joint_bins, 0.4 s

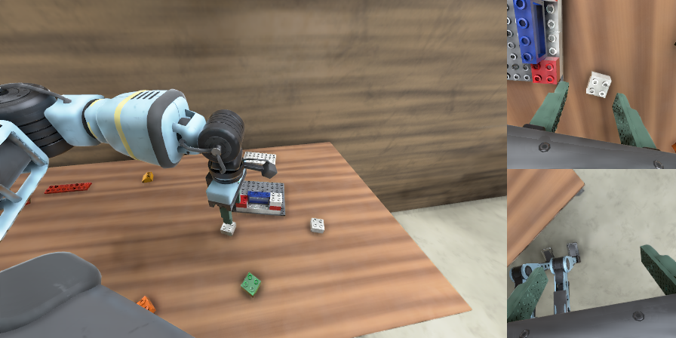R joints 137 78 -77 131 -71 107 -125, 362 -350 201, 1 0 -100, 0 -100 0, 110. L joints 133 44 -99 119 -85 85 -9, 451 174 83, 0 0 -100, -99 -11 0, 53. Torso joints 307. Base. Head 21 42. Camera 223 30 454, 69 27 -67, 36 -93 0

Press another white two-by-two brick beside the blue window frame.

126 129 127 129 126 126 128 255 119 132 119 134 114 119 124 123 131 128 128 128 128 128
